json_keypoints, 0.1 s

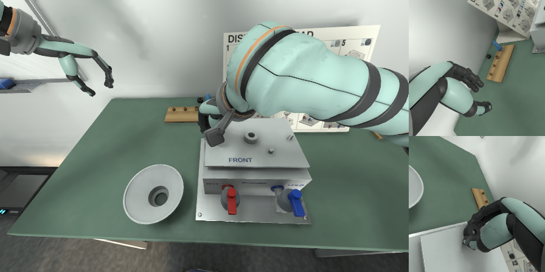R 483 46 135, -1 -1 -100, 74 67 -1, 18, tips 13 22 104, 21 51 105, 6 54 106. L 529 314 221, 0 0 -100, -91 42 0, 28, tips 12 -19 105, 20 -59 105, 6 -60 106. Base. Camera 260 16 388, 65 14 -75, 15 -99 -5
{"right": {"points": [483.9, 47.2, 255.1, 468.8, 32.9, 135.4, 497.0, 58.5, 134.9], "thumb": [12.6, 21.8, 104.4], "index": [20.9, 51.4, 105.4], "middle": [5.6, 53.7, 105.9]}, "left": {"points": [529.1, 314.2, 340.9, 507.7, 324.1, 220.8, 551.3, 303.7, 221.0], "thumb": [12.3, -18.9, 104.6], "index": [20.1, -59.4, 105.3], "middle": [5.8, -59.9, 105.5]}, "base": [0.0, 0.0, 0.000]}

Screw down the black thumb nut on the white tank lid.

{"right": {"points": [483.1, 46.5, 255.5, 471.2, 42.4, 135.6, 493.6, 48.5, 135.4], "thumb": [14.3, 35.2, 100.6], "index": [19.2, 43.6, 102.7], "middle": [4.6, 43.7, 101.9]}, "left": {"points": [528.7, 314.0, 340.9, 507.2, 324.0, 220.8, 550.9, 303.7, 221.0], "thumb": [12.5, -18.7, 104.6]}, "base": [-0.1, 0.0, 0.000]}
